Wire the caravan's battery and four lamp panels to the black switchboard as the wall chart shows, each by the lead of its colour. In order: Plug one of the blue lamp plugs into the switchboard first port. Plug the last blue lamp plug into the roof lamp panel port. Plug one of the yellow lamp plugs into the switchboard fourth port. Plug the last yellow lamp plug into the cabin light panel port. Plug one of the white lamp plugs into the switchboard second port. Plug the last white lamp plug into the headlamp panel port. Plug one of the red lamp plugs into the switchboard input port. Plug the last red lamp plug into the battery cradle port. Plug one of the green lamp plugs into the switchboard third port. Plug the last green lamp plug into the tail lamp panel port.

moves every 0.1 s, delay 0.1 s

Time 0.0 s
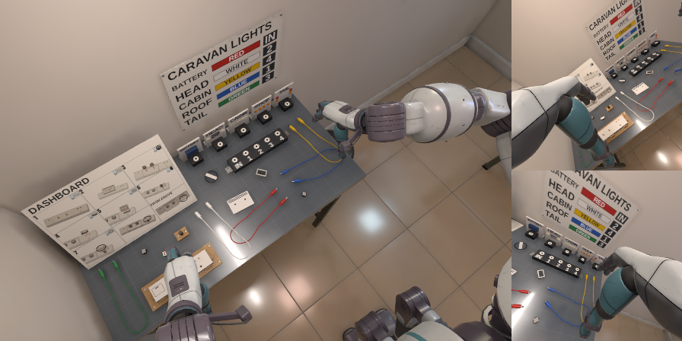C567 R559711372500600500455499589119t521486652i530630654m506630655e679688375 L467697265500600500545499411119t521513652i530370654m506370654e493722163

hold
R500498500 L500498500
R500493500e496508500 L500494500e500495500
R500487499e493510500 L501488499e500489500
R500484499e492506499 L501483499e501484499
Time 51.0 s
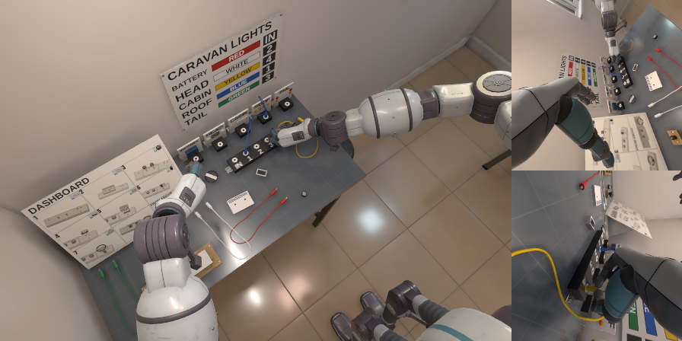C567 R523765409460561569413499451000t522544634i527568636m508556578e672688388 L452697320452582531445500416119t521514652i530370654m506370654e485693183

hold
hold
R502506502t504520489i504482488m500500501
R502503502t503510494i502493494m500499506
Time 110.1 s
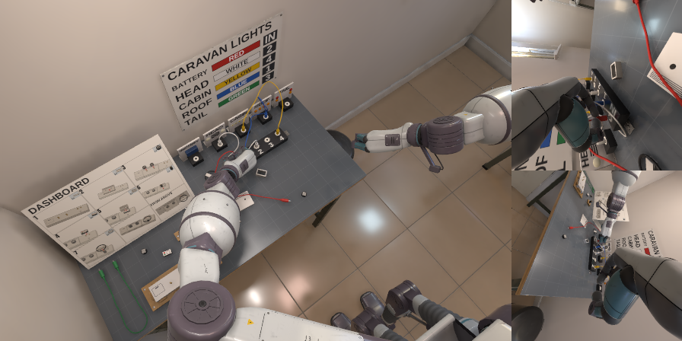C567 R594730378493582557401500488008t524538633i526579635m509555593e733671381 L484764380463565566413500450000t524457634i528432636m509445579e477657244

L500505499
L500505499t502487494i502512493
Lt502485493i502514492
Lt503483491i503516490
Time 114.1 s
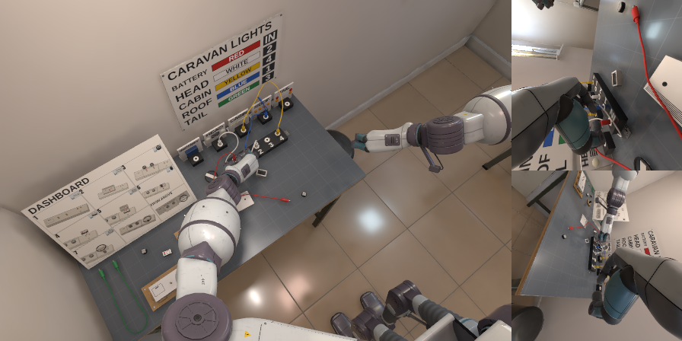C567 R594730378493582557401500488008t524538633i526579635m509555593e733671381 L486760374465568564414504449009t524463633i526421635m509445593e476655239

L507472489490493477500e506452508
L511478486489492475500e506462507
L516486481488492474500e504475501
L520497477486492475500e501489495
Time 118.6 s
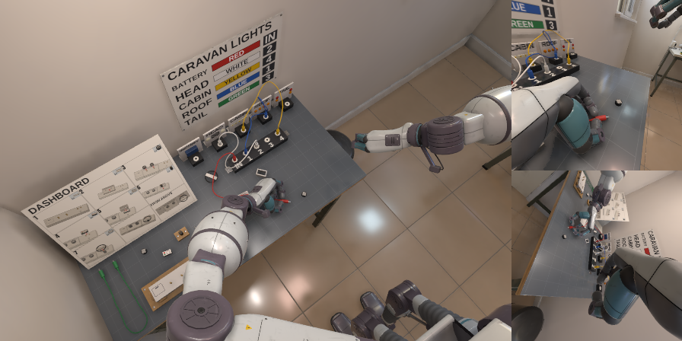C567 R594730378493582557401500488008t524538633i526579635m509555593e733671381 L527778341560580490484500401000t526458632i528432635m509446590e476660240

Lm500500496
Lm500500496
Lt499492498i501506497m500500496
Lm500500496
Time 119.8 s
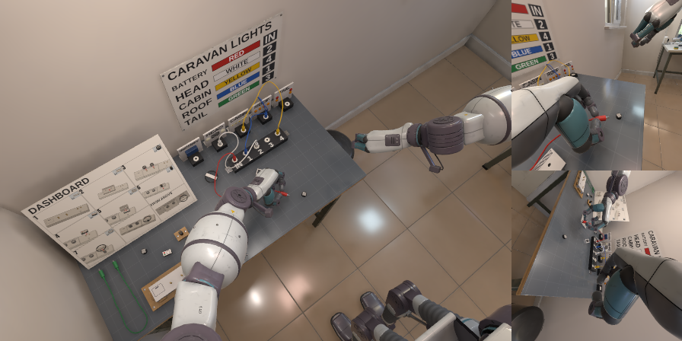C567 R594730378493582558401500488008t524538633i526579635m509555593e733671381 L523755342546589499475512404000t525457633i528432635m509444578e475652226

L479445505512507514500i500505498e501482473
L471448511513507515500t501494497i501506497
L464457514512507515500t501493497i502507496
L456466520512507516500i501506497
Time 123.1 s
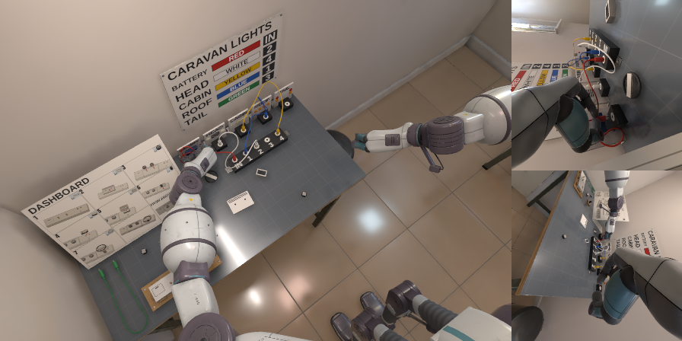C567 R594730378493582557401500488008t524538633i526579635m509555593e733671381 L447762382450559563423502437000t524457634i527432637m509444578e479687232

L499505497t501488495i502512493
L499506499t502486494i503514492
L500506501501500500500t502487494i503513492
L501507500t501489495i502511493
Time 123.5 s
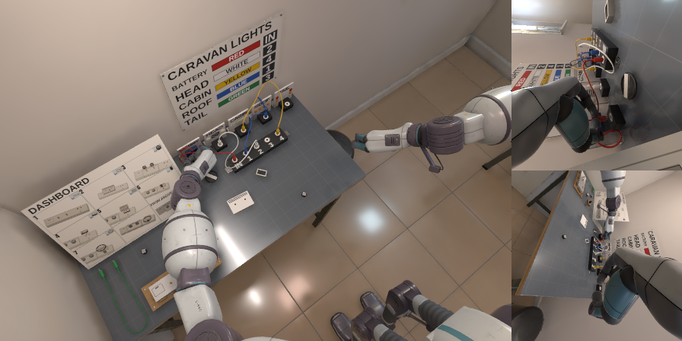C567 R594730378493582557401500488008t524538633i526579635m509555593e733671381 L447764382451557566423507437000t524457634i527432637m509444578e481694229

L500505500
L500505500t501488494i501514492
Lt502486493i503515491
Lt503484492i504517489
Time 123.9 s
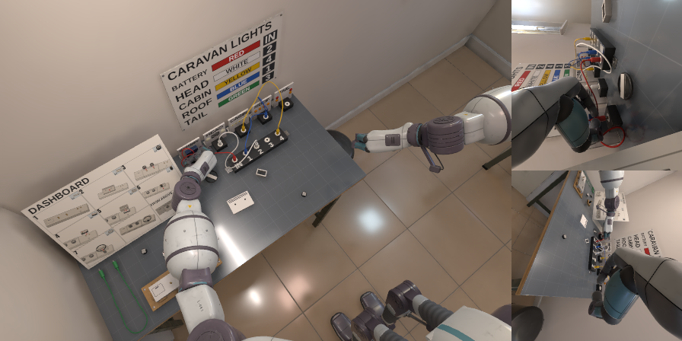C567 R594730378493582557401500488008t524538633i526579635m509555593e733671381 L447765382451556567423508437000t523456634i527432637m509444578e482696229

Lt503482491i504519488
Lt504480489i504521486
Lt504479489
L500503500
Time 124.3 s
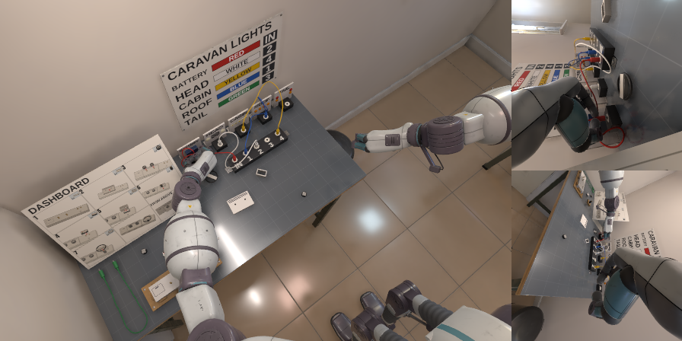C567 R594730378493582557401500488008t524538633i526579635m509555593e733671381 L447766382451556567423508437000t523456633i527432637m509444578e482696229

L500506500i505522485
L500509500
L499510499
L499511499
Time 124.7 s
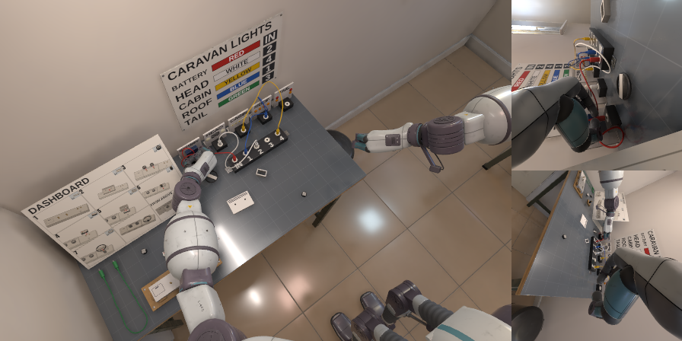C567 R595730378493582557401500488008t524538633i526579635m509555593e733671381 L447766382451556567423508437000t522456633i527431637m509444578e482697230

L499511499
L499510498
L498508499
L497507499
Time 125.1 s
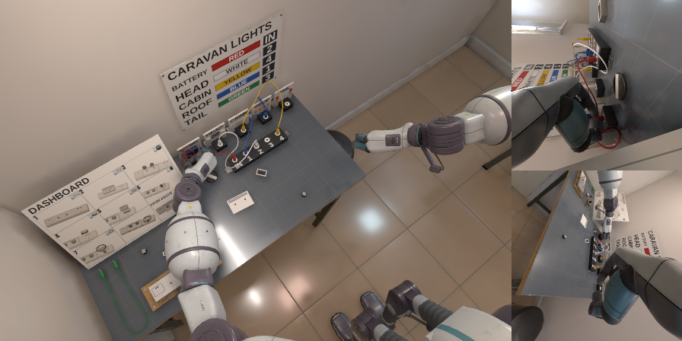C567 R595730378493582557401500488008t524538633i526579635m509555593e733671381 L447768382451556567423508437000t521455633i527431638m509444578e482698230

L497508500
L497508501
L498508501
L499508500
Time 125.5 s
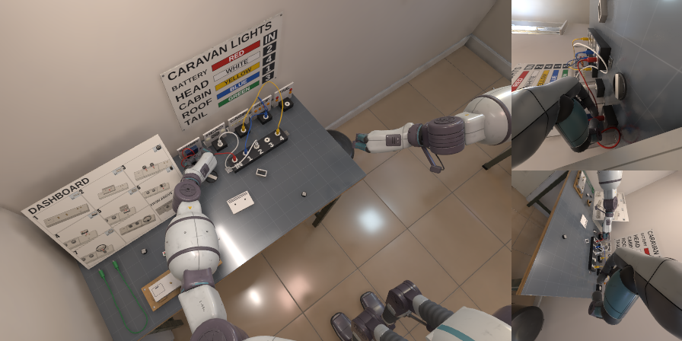C567 R595730378493581558401500488008t524538633i526579635m509555593e733671381 L447768382451556567423508437000t522455633i527431638m509444578e483698230

hold
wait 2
L499505500t505482490i504520486m500500501
L499503500t504492495i502508492m500501506
L499501500t503503500i500495497m500499509
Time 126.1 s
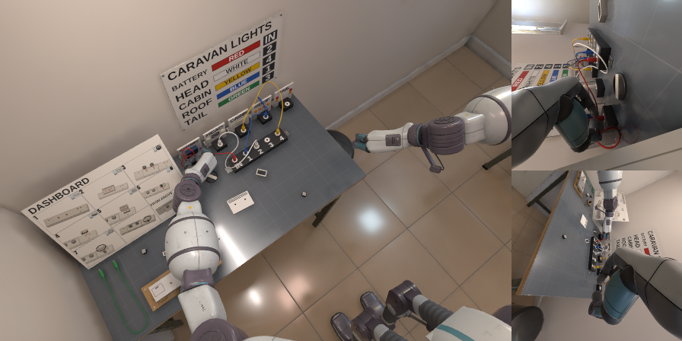C567 R595730378493582557401500488008t524538633i526579635m509555593e733671381 L447768382451556567423508437000t522455633i527431638m509444579e482698230

Lt502507501i499490498m500501511
L500500500t502508501i499490499m500501509
L500498500
Lt500502500i499499501
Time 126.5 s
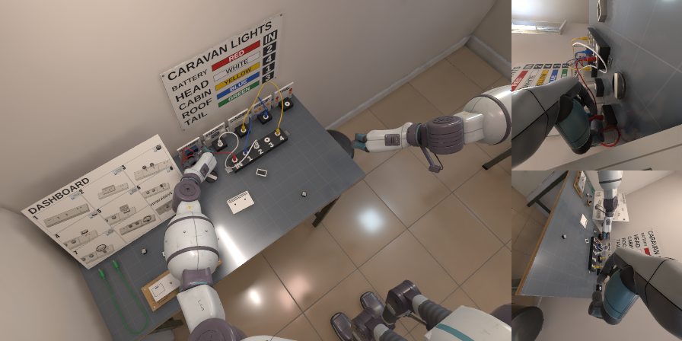C567 R594730378493582557401500488008t524538633i526579635m509555593e733671381 L446768382451556567423508437006t524461633i527422635m509445591e482697230

Li500501501
hold
hold
R506496507 L505497493
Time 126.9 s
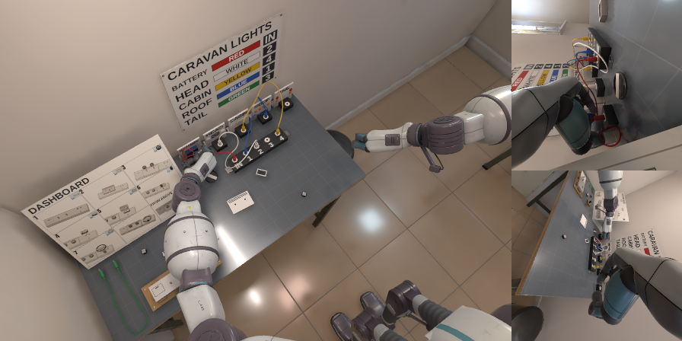C567 R594730378493582557401500488008t524538633i526579635m509555593e733671381 L447767382451556567423508437009t524463633i526421636m509446593e482697230

R512491516 L511492486500499500500
R519486524 L514479482503496497500
R524484529e529483486 L514468481506492493500
R527481535e531479484 L509461482508487488500
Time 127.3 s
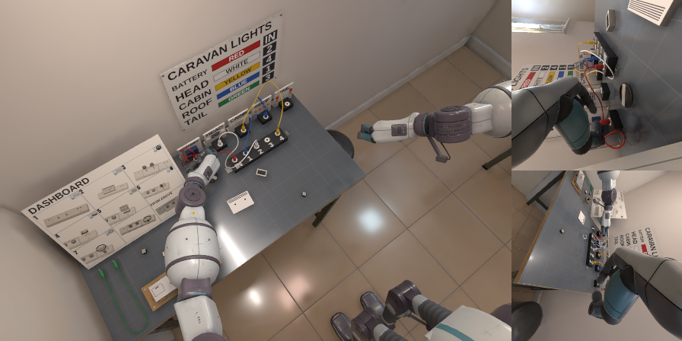C567 R600726386493581558401500488008t524538633i526579635m509555593e739668379 L451761376450556566426512434009t524463633i526421636m509446593e480693223

R528479539 L504458484510484485500
R529479540 L497462480511483484500
R529478540 L489465475512482484500
R529478539 L483471469512482485500
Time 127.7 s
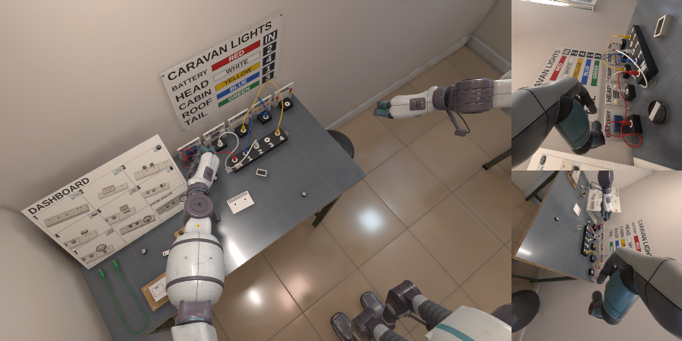C567 R613717402493582557401500488008t524538633i526579635m509555593e753661371 L451744367447559561449536422009t524463633i526421636m509446593e479687208

R528479538 L479477466512482485500
R525482534 L476483464512481485500
R521484529 L476488463512481485500e512512466
R516488522 L475492461513481485500e511507469
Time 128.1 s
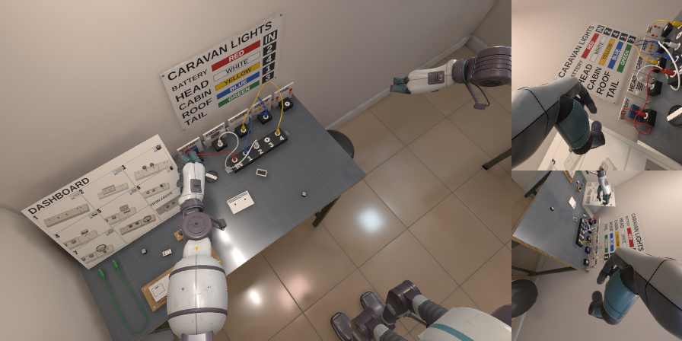C567 R624708417493582557401499488008t524538633i526579635m509555593e762657364 L442735352445562556483557420009t524463633i526421636m509446593e482691192

R512492516 L474494461513481485500e510503471
R506497508 L474497460512481485500
L474498460511481485500
L475500460511481485500
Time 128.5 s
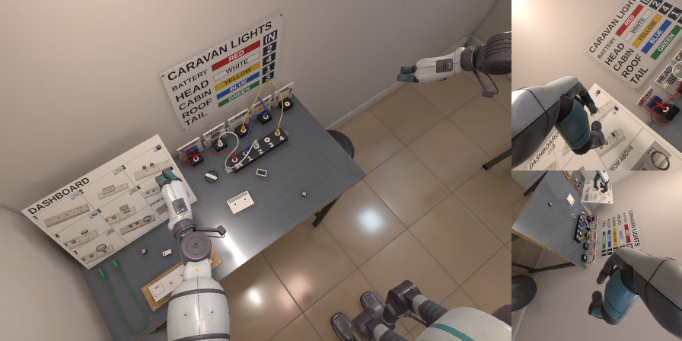C567 R629705423493582557401500488008t524538633i526579635m509555593e765656362 L432732335445566552519570431009t524463633i526421636m509446593e486691180

R500500500 L474501460511481485500
L474502460511481485500
L475502460511481484500e501483486
L475504460511480484500e500481488
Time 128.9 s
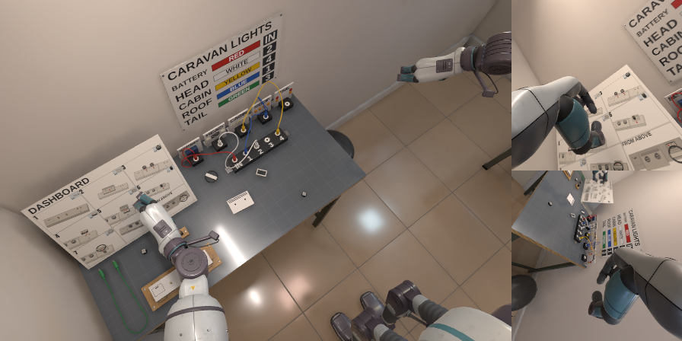C567 R629705423493582557401500488008t524538633i526579635m509555593e765656362 L421732319448570549552572453009t524463633i526421636m509446593e488687171

L474505460511480484500
L474507460511481485500
L475510460511481484500
L475513461511481484500
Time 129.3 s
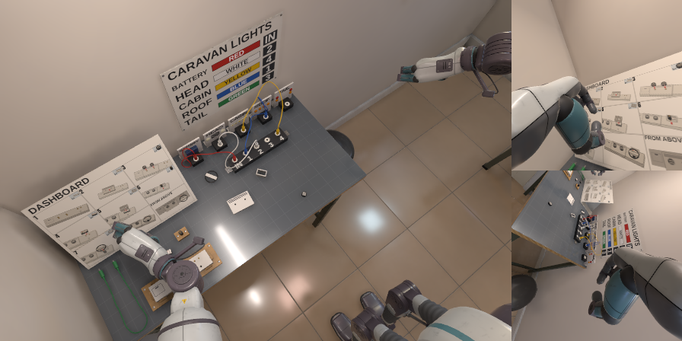C567 R629705423493582557401500488008t524538633i526579635m509555593e765657362 L411735302452574547577562482009t524463633i526421636m509446593e488678166

L476516462510481484500
L477522464510481484500
L479527467510480484500
L481533471511480484500
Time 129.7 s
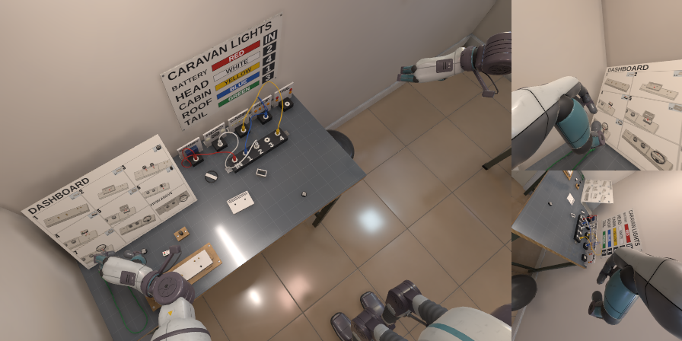C567 R629705423493582557401500488008t524538633i526579635m509555593e765657362 L401742286457577547590542514009t524463633i526421636m509446593e488673164

L482537475511481484500
L484542481510481484500e501527510
L487543487510481484500e502532513
L491540496509484487500
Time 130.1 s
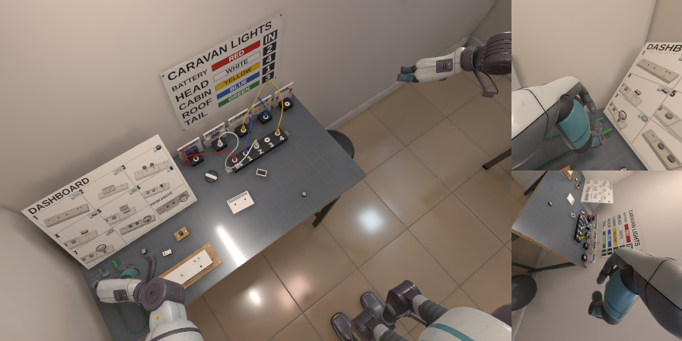C567 R629705423493582557401500488008t524538633i526579635m509555593e765656362 L395758277462579549589515544009t524463633i526421636m509446593e489681165

L495537501506488490500
L497530504503493494500
L497522503
L498512502
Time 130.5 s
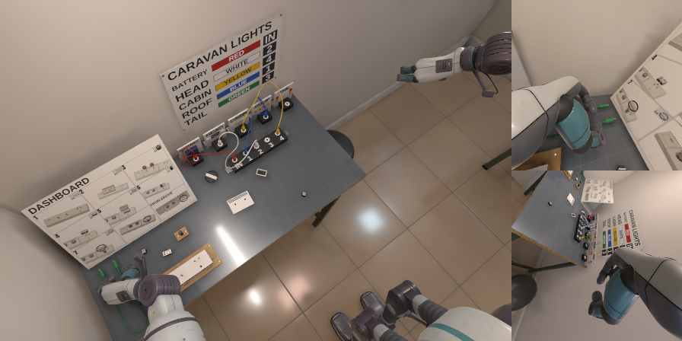C567 R629705423493582557401500488008t524538633i526579635m509555593e765656362 L392772278466579550582499557009t524463633i526421636m509446593e490695172

hold
hold
hold
L495504503
L490507507
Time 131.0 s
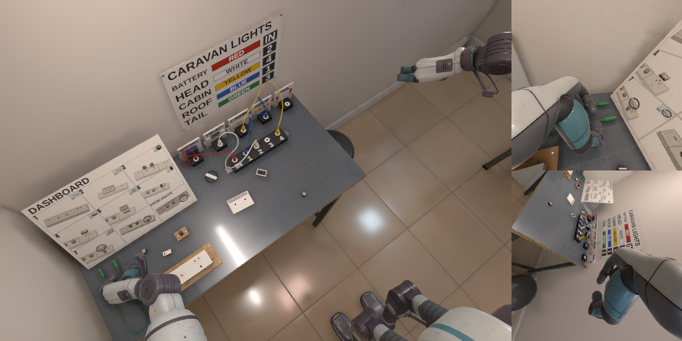C567 R629705423493582557401500488008t524538633i526579635m509555593e765656362 L392774278465579550582500557009t524463633i526421636m509446593e491698173

L489509511
L491508511
L495510507
L498509503
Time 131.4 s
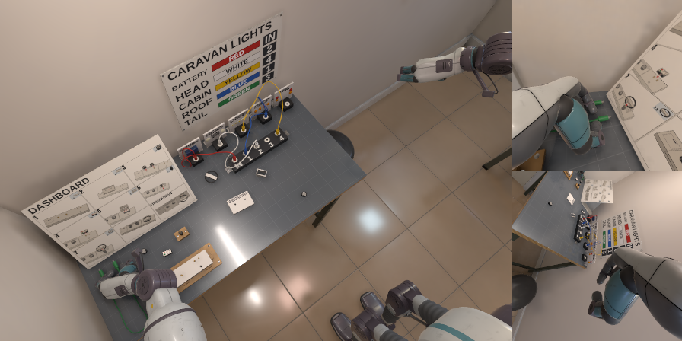C567 R628705423493582557401500488008t524538633i526579635m509555593e765656362 L388778282466580550582500557009t524463633i526421636m509446593e491704179

hold
hold
hold
Lt499499501i500502500
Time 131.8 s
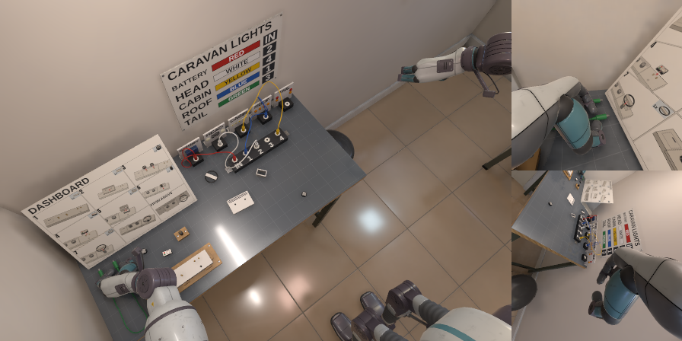C567 R629705423493582557401500488008t524538633i526579635m509555593e765656362 L388779283465579550582500557008t525462633i526421635m509446593e492706180

Lt498496501i500505500
Lt499496500
L499505500i501505500
Lt499497500i501505500
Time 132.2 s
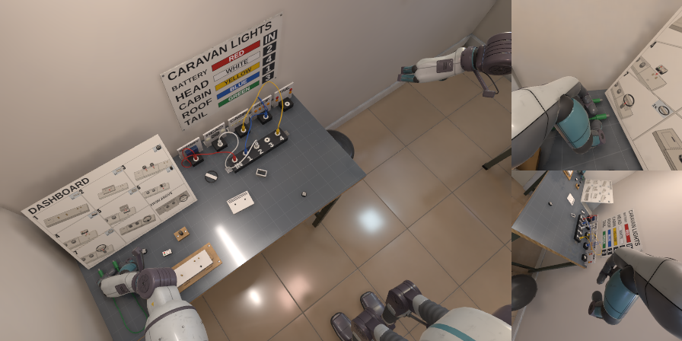C567 R629705423493582557401500488008t524538633i526579635m509555593e765656362 L388779283466579550582500557005t525461633i527425636m509446593e492706180

Lt499497500i501505500
Lt498497501i500505500
Lt498496501i500505500
Lt498496500
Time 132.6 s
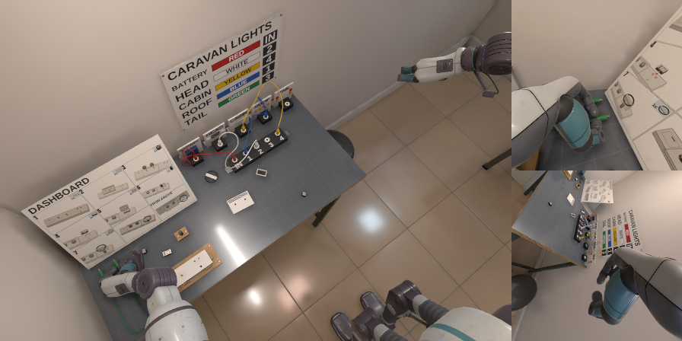C567 R629705423493582557401500488008t524538633i526579635m509555593e765656362 L388779283466579550582500557000t526459633i528431636m509446593e492706180

Lt499499499i501501499
Lt499497498i501503497m500500497
Lt499496498m500501496
Lt499494498i501505498m500501496
